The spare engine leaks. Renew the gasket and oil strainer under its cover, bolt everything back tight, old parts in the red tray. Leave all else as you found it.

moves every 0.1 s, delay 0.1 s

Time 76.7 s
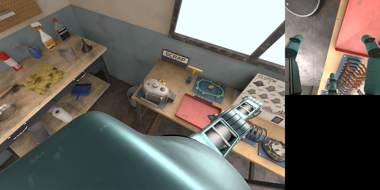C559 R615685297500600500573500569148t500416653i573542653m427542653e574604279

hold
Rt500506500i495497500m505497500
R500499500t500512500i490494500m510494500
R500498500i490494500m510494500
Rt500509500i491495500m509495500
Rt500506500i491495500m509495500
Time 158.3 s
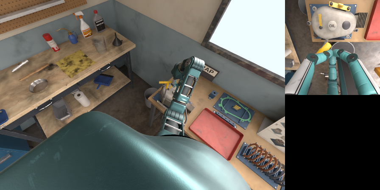C559 R554655364500600499524499403000t500493654i507504654m492504653e532628294

R460499518
R457500498
R461500481m505497497
R474500466
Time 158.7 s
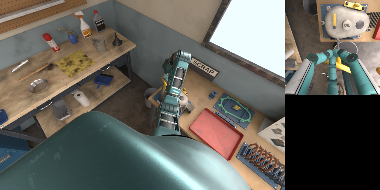C559 R540655372501600499524499403000t500493654i507504654m493504653e526626298

R491500459t500505497
R511500459
R527500466i494497496
R539500482
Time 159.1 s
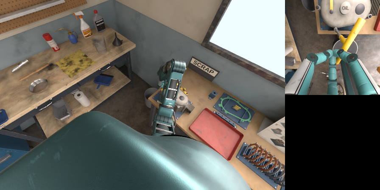C559 R535655357501600500524500403000t500493653i507504654m493504653e523635288

R543500499
R538500518
R528501533t500505497
R509500542i495497497
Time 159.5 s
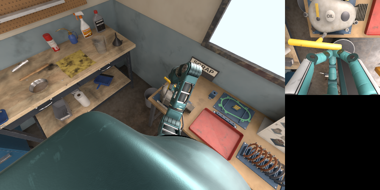C559 R550655355500600500524500403000t500493653i507504653m493504653e530633289

R492499542t500504497
R473499533
R462499520t500504498
R457500501
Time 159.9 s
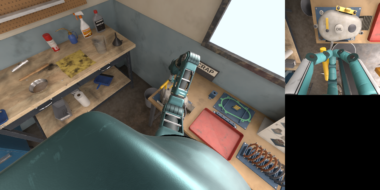C559 R549655371500600499524499403000t500493653i507504653m493504653e531624298

R460500483
R473500467
R489500458
R509500458
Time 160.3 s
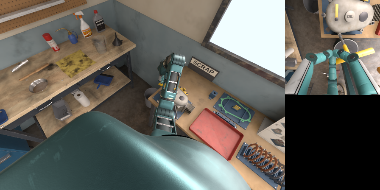C559 R534655366501600500524500403000t500492653i507504653m493504653e523631294

R525500465
R538500481
R543501498
R539500517i496498497
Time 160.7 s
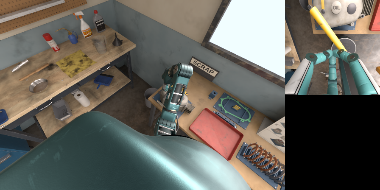C559 R542655353501600500524500403000t500492653i507504653m493504653e526636286

R529500531
R512500541
R494500542
R475499535t500504498
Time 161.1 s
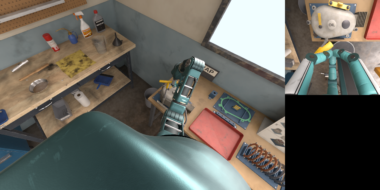C559 R554655363500600499524499403000t500493653i507504652m493504653e532628294

R462499522
R457499502
R459500485
R471500469m504498498
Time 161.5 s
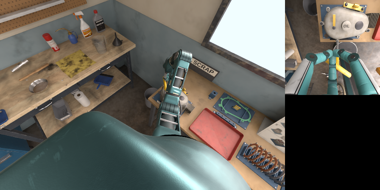C559 R541655372501600499524499403000t500493653i507504652m493504653e526626299

R487500459
R507500458t500503498
R524501463
R537500479
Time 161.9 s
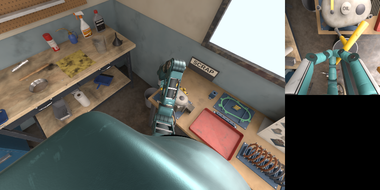C559 R534655358501600500524500403000t500493653i507504652m493504653e523635289

R543501495
R540500515
R530500530
R513499541
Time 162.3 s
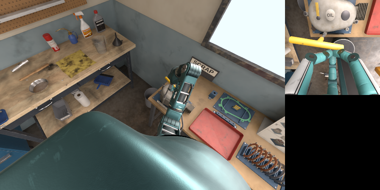C559 R550655355500600500524500403000t500492652i507504652m493504653e530633288

R496500543
R477500536
R463499523
R457499504
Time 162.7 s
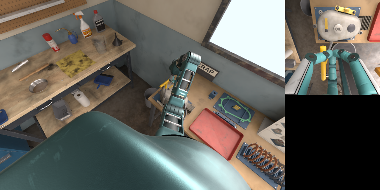C559 R550655370500600499524499403000t500492652i507504652m493504653e531624298

R459499487
R470500470
R484500460
R499501461
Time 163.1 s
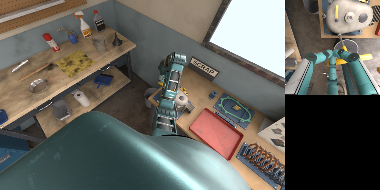C559 R534654367501600500524500403000t500492652i507504652m493504653e523630295

R510500469t500504498
R515500480
R514500488
R506494495
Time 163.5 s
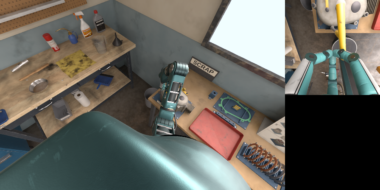C559 R536654354501600500524500403000t500492652i507504652m493504653e523636287

R500488500
R497490502
hold
hold
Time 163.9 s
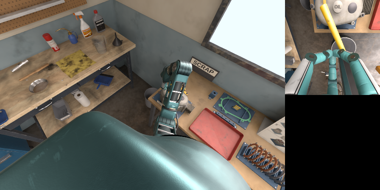C559 R537651353501600500524500403000t500492652i507504652m493504653e524635288

hold
R504498505500504500500t500501498i498499498m502499498
R508496512500509500500t500492500i506504500m494503500
R511495518500512500500t500481500i516509501m486508500
